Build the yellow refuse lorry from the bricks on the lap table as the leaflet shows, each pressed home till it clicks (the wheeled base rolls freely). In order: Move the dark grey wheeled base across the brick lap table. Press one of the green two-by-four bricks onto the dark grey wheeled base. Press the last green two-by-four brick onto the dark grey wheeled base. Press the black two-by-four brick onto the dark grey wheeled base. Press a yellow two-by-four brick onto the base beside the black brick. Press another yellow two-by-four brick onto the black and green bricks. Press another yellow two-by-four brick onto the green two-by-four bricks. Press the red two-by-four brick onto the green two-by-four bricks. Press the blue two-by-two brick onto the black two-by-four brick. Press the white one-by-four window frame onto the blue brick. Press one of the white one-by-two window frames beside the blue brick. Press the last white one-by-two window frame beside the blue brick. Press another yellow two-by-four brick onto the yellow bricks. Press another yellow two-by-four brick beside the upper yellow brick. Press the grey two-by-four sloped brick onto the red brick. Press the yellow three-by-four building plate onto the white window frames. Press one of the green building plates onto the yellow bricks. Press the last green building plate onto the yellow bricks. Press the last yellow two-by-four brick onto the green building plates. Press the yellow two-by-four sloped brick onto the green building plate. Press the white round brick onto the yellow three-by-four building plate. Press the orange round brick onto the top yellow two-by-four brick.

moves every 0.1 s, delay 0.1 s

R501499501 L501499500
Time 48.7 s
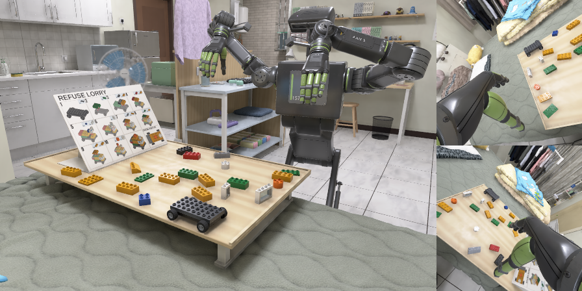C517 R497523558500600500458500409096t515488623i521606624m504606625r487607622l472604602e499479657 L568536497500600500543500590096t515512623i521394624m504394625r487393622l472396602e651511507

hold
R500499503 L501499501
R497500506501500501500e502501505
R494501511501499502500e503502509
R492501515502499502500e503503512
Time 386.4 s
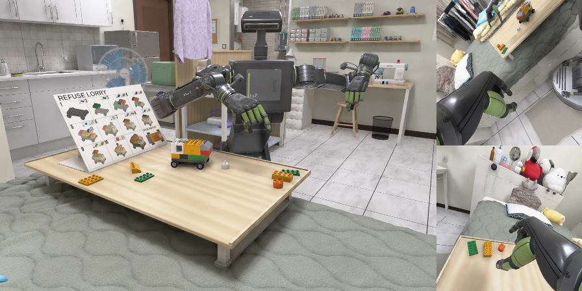C517 R528564501541591493554470422052t515501625i515592626m506544574r490540566l478539559e443555568 L643560591500600500569500573008t515469625i515437625m506456575r490460566l478461559e672544672

R448504498501513504500t500503500i500497499m500500501r500500499l501500500e473489526
R448504498502513505500t500503498i500497497m500500501
R448505498502513505500t500502495i500498494r500500501l500500501
R448506498502514504500t500504494i500497495
R449505498502514504500t500509501i500492501m500500498r500500499l500500499
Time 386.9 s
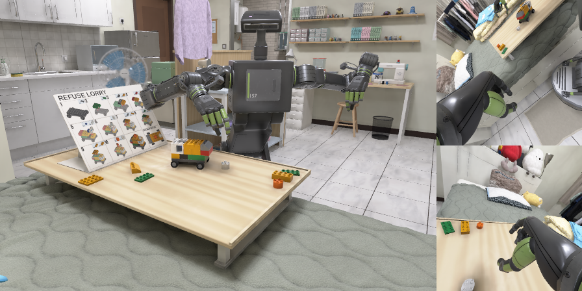C517 R499567500531594486535476409043t516507622i516586621m506544574r490540566l479539559e428549582 L642560591500600500569500573008t515469625i515437625m506456575r490460566l478461559e672544672

R448504498503513505500t499499499i499500498m500500499r499500500l501500500
R448505497503513504500t498498498m500500501r499500500l500500501
R448506497503513504500t497497496m500500501r500500501l500500501
R448505497503513504500t500499497
R448504497503514504500t501500499
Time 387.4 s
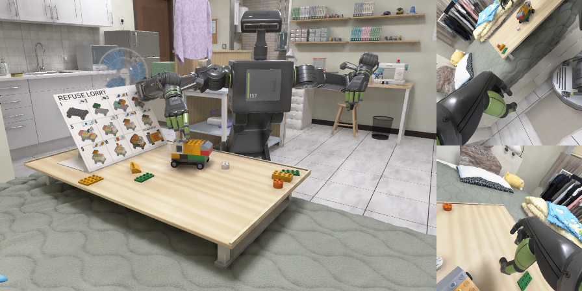C517 R470570499520597485512482402041t513508618i515585619m506544574r490540566l479539560e421543594 L642560591500600500569500573008t515469625i515437625m506456575r490460566l478461559e672544672

R448505497503514504500
R449505497503513503500
R449505497504513503500
R448505497504514503500
R448505497504514503500
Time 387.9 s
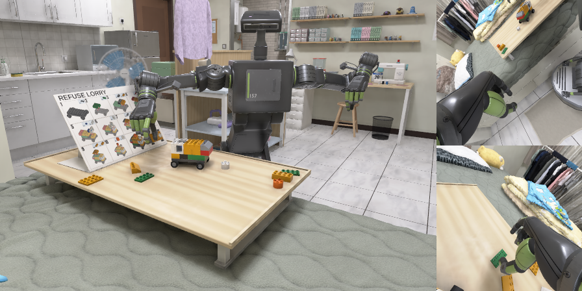C517 R443572498511599487490488401041t515508618i515585618m506544574r490540567l479539560e418539601 L642560591500600500569500573008t515469625i515437625m506456575r490460566l478461559e672544672

R449506497504513503500
R449505497504513503500
R449505497504513503500
R449506497504514502500
R449507496504514502500e506503485
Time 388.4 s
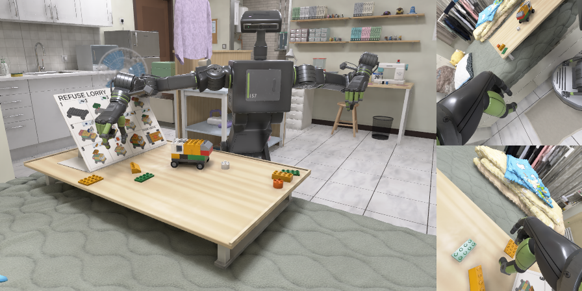C517 R411576497503600493463495407041t515508618i515585618m506544574r490540567l479539560e419540599 L642560591500600500569499573008t515469625i515437625m506456575r490460566l478461559e672544672

R453511496504512502500
R458515497504511502500
R471518498503508502500
R484516498501504502500
R494510499500502501500
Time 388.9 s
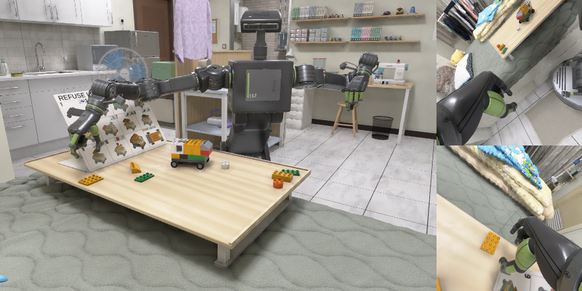C517 R389584496501600500446500416041t515508618i515585618m506544574r490540567l479539560e423543590 L642560591500600500569499573008t515469625i515437625m506456575r490460566l478461559e672544672

hold
hold
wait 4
R501499499
R502499498
hold
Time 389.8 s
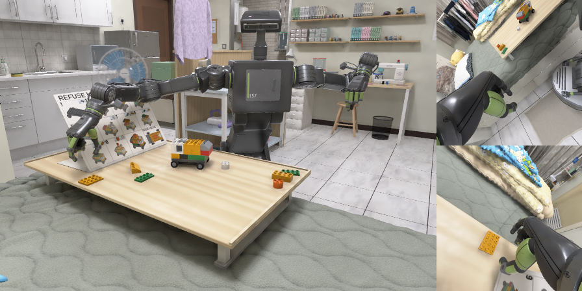C517 R388585496500600500445500417041t515508618i515585618m506544574r490540567l479539560e423543589 L642560591500600500569499573008t515469625i515437625m506456575r490460566l478461559e672544672

hold
R502500499
R504510496500499500500
R507522492500498500500
R508531489500497500500
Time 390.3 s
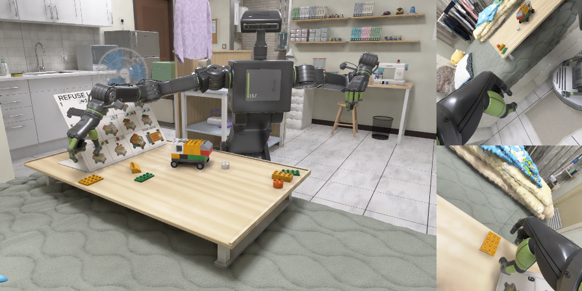C517 R389587495500600500445500416041t515508618i515585618m506544574r490540567l479539560e424544588 L642560591500600500569499573008t515469625i515437625m506456575r490460566l478461559e672544672

R508535488500497501500
R505529492
R502520498
R500509501500500500500
R501503501
